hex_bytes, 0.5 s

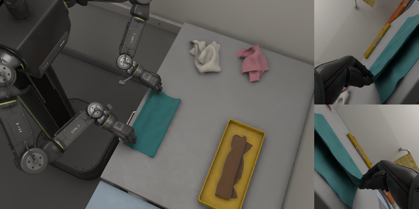R -112 1279 508, 33 87 -37, 86 -43 -25, 0, tips 12 32 106, 21 41 105, 8 43 107, -9 36 47, -18 35 43. L -4 1280 746, 46 88 -8, -73 43 53, 0, tips 12 -33 105, 21 -39 105, 4 -38 105, -9 -36 47, -18 -35 43. Base. Camera 2172, -1 88 47, 100 1 0

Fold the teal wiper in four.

80F78F8267B47FF812FFF80080080080080080080080080080080080080080080082286B8278307FA7F6FF5800800800800800800800800800800800800800800800800800800
